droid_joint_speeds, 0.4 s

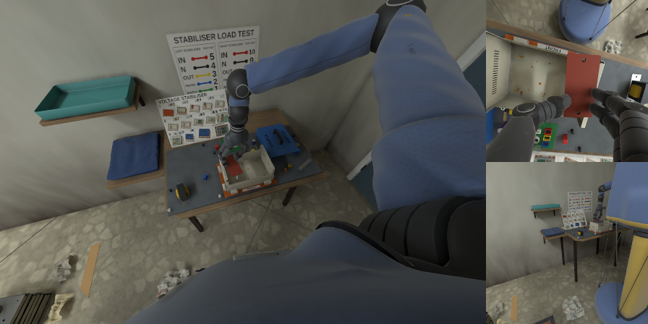R joints 102 39 -114 123 -66 1 73, 611 -138 964, -2 10 -100, -16 98 10, 35, tips 0 -4 174, 15 53 180, -15 53 180. Torso joints 777. Base. Head -17 53. Camera 127 -29 1584, 58 -18 -80, -30 -96 0

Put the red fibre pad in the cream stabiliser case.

[-0.15, 0.07, -0.07, -0.04, 0.09, -0.19, 0.18, 0.87, 0.000, 0.000, 0.000, 0.000, 0.000, 0.000, 0.000, 0.000, 0.000, 0.008, 0.000, 0.000, 0.000, 0.00, 0.00]
